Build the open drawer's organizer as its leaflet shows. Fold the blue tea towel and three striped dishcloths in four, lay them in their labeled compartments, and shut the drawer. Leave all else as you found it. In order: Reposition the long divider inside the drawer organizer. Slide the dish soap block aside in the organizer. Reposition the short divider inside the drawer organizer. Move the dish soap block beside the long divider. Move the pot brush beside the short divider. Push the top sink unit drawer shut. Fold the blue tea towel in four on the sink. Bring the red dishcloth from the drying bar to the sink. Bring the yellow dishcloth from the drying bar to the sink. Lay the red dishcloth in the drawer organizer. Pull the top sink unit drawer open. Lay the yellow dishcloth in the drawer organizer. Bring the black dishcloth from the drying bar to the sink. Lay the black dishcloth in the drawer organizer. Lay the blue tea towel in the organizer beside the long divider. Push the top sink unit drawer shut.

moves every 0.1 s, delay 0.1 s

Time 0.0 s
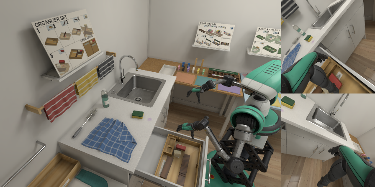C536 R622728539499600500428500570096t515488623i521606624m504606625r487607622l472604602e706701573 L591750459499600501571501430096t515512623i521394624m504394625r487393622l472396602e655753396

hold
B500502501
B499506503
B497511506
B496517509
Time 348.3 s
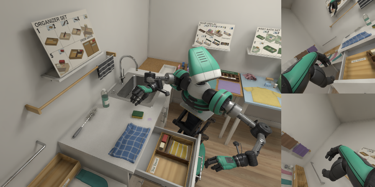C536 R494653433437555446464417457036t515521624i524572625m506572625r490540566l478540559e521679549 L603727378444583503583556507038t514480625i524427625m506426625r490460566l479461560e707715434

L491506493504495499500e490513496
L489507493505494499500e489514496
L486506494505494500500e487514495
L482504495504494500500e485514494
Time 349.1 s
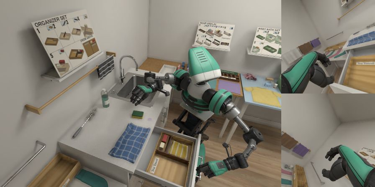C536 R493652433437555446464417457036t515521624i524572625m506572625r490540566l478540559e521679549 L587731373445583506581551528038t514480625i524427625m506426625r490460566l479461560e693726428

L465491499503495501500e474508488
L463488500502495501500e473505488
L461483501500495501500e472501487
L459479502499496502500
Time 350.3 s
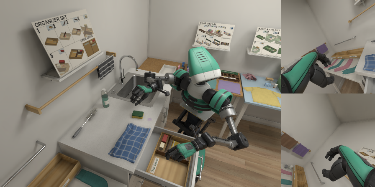C536 R493652433437555446464417457036t515521624i524572625m506572625r490540566l478540559e521679548 L540700379439579491572560536038t514480625i524427625m506426625r490460566l479461560e659719415

L475455512491496505500e480475494
L478455513491496506500e483476496
L481456514491496506500e485475497
L484458513491496505500e487474497
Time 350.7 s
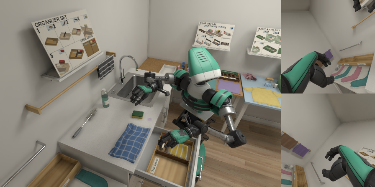C536 R493652433437555446464417457036t515521624i524572625m506572625r490540566l478540559e521679548 L530681385435572478565569532038t514480625i524427625m506426625r490460566l479461560e650708412

L487460512491496505500e489474498
L489463512492497505500e490478500
L491466511492498505500e492480501
L494470510493498504500e494482501
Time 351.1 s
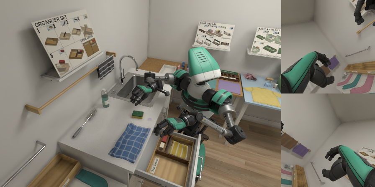C536 R493652433437555446464417457036t515521624i524572625m506572625r490540566l478540559e521679548 L524664389431564466558577527038t514480625i524427625m506426625r490460566l479461560e645698412

L496474509494498504500e495484501
L496478508495498503500e496486501
L497482506496498503500e497489501
L499487505497499502500e497493501
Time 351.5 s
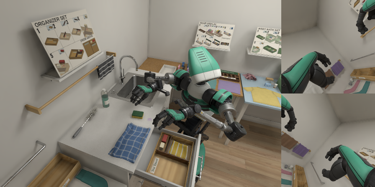C536 R493653433437555446464417457036t515521624i524572625m506572625r490540566l478540559e521679548 L522654393429558459554582522038t514480625i524427625m506426625r490460566l479461560e643691412

L500490503e500495501
L500495502499500501500e500497500
hold
L500501500
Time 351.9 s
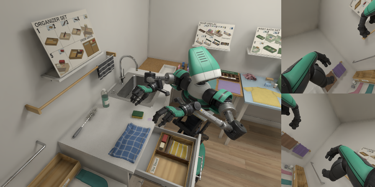C536 R494653434437555446464417457036t515521624i524572625m506572625r490540566l478540559e521679549 L522651394428555457552583520038t514480625i524427625m506426625r490460566l479461560e643688413

hold
hold
hold
hold
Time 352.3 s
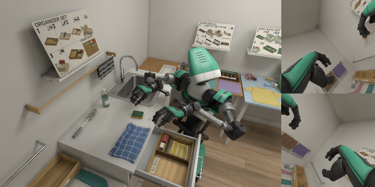C536 R493652433437555446464417457036t515521624i524572625m506572625r490540566l478540559e521679548 L522651394428555457552583520038t514480625i524427625m506426625r490460566l479461560e643688412

hold
L501500500
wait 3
B500500497
B501500491
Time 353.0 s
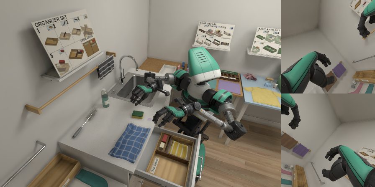C536 R494652433437555446464417457036t515521624i524572625m506572625r490540566l478540559e521679548 L522651394428555457552583520038t514480625i524427625m506426625r490460566l479461560e643688412

B501501481
B502502471
L499500501 B502503462
B503504453
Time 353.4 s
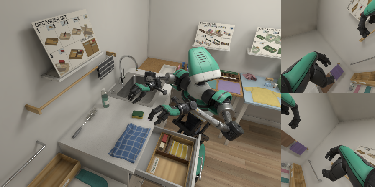C536 R488652440434555449462417459036t515521624i524572625m506572625r490540566l478540559e521679553 L515651399426555461553583518038t514480625i524427625m506426625r490460566l479461560e636689411

B504504445
B505504438
B505504431
B505505425
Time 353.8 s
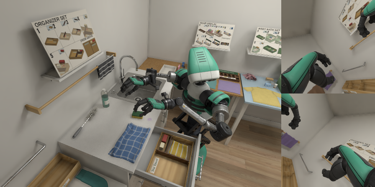C536 R475652461427555460457417466036t515521624i524572625m506572625r490540566l478540559e525679568 L495651416421555473555583509038t514480625i524427625m506426625r490460566l479461560e617689410

B505505422
B505506419
B506506416
B506506415
